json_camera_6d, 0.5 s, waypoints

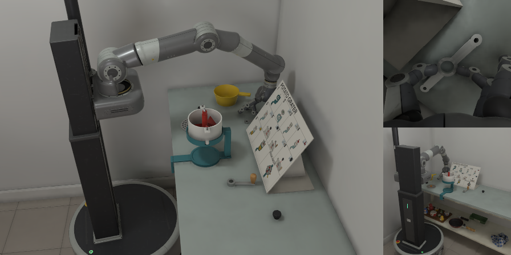R 350 -42 2055, -8 87 49, -78 -36 52, 39, tips 0 -32 159, 30 118 163, 0 30 160, -30 116 164. Base. Camera 1212, -3 -80 -60
{"arm": {"position": [0.350, -0.042, 2.055], "rotation": [-0.625, 0.335, -0.705, -0.776, -0.362, 0.516], "gripper": 0.039, "thumb": [0.000, -0.032, 0.159], "index": [0.030, 0.118, 0.163], "middle": [0.000, 0.030, 0.160], "ring": [-0.030, 0.116, 0.164]}, "base": [0.000, 0.000, 0.000]}

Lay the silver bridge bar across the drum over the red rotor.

{"arm": {"position": [0.328, -0.085, 2.031], "rotation": [-0.640, 0.327, -0.695, -0.764, -0.367, 0.531], "gripper": 0.025, "thumb": [0.000, -0.024, 0.156], "index": [0.030, 0.107, 0.170], "middle": [0.000, 0.018, 0.156], "ring": [-0.030, 0.112, 0.167]}, "base": [0.000, 0.000, 0.000]}
